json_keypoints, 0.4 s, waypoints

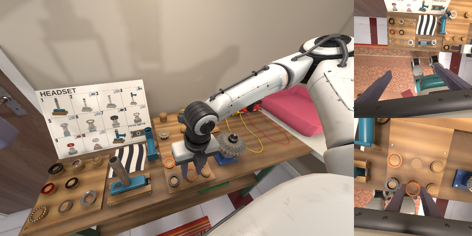R 307 -182 43, 0 0 -100, -19 -98 0, 43. L 304 154 385, 0 0 -100, 0 -100 0, 128. Base. Camera 146 -39 474, 68 -35 -64, -46 -89 0
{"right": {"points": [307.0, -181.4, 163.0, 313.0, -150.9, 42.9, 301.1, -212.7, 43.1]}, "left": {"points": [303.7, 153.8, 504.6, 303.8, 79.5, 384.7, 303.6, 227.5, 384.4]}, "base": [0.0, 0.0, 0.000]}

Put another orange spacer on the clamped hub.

{"right": {"points": [308.4, -194.6, 247.1, 313.4, -168.2, 127.0, 303.2, -221.7, 127.2]}, "left": {"points": [303.7, 153.9, 504.3, 303.9, 79.6, 384.5, 303.7, 227.6, 384.2]}, "base": [-0.2, 0.0, 0.000]}
